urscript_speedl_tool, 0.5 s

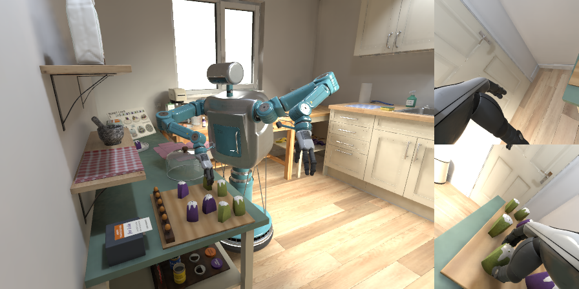R -59 504 1014, 0 100 0, 32 0 -95, 46, tips 15 16 124, 24 77 126, 7 77 125. L 326 345 803, 0 100 0, -4 0 100, 96, tips 15 12 123, 21 -106 124, 4 -106 125. Base. Camera 556, -1 30 95, 100 2 0

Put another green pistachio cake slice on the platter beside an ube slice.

speedl(in_tool([-0.030, -0.019, -0.132, 0.00, 0.00, 0.07]), a=5) # right
rq_move(180) # right
set_thumb([-0.002, 0.002, 0.000]) # right
set_index([0.000, 0.000, 0.000]) # right
set_middle([0.000, 0.000, 0.000]) # right
speedl(in_tool([0.000, 0.000, 0.000, 0.00, 0.00, 0.00]), a=5) # left
rq_move(0) # left
set_thumb([0.000, 0.000, 0.000]) # left
set_index([0.000, 0.000, 0.000]) # left
set_middle([0.000, 0.000, 0.000]) # left
set_base([0.000, 0.000, 0.000])
